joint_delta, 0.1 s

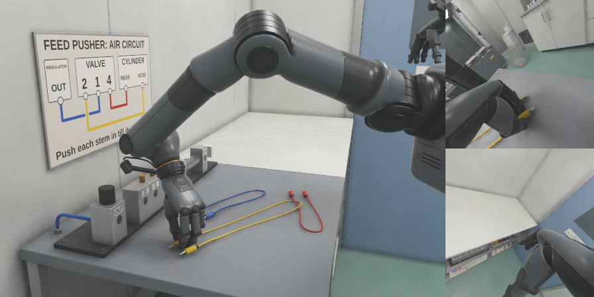R joints 81 67 -33 98 -105 102 -137, 535 -153 379, 0 0 -100, 100 0 0, 96, tips 17 -13 122, 29 106 124, 6 107 125, -18 107 121. L joints 47 121 -105 81 -55 84 -13, 154 628 17, 1 2 -100, 84 55 2, 10, tips 16 -33 124, 25 -61 125, 6 -58 125, -13 -40 67. Torso joints 621. Base. Camera -625 645 430, 96 -13 -26, -14 -99 0

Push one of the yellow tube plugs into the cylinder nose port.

R503497498498499501500500 L499495497497503494496490t503481493i500507496m500506496r500500497
